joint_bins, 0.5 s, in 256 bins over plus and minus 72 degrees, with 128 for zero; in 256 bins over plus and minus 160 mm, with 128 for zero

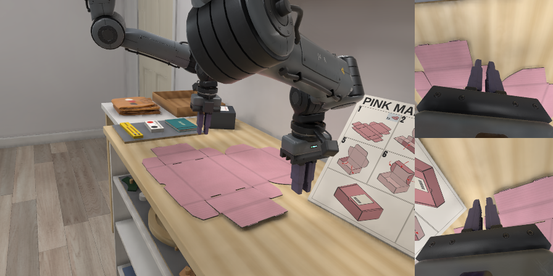R joints 7 27 -25 84 -59 -60 -2, 397 -248 76, 8 0 -100, -99 10 -8, 12. L joints 5 15 -17 79 -61 -75 -27, 377 211 63, -3 6 -100, 97 -22 -4, 13. Torso joints 639. Base. Camera -92 -693 402, 45 83 -34, 89 -46 6

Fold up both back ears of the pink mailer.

147 116 110 106 115 122 107 34 127 127 131 128 127 126 131 35 128 128 128 128
